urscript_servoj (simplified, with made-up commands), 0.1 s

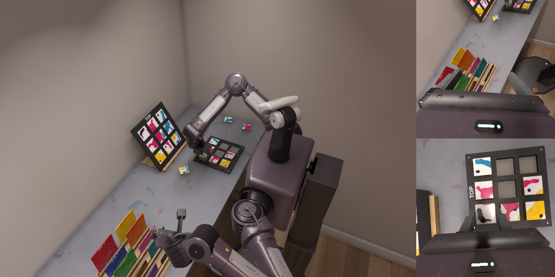R joints 119 17 -136 100 -75 14 72, 476 -228 50, 0 -43 -90, -100 0 0, 45. L joints 86 137 -51 138 -65 52 -132, 284 353 286, 49 -47 -73, -86 -40 -32, 110. Torso joints 703. Base. Camera -65 734 1180, 34 -65 -68, -89 -45 -3
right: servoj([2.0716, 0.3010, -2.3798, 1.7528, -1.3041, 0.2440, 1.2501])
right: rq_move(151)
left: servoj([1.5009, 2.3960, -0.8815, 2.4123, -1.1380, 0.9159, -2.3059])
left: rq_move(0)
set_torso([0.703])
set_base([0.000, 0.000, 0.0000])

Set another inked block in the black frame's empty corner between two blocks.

right: servoj([2.0660, 0.2992, -2.3797, 1.7507, -1.3020, 0.2409, 1.2515])
right: rq_move(173)
set_base([0.000, 0.000, 0.0001])
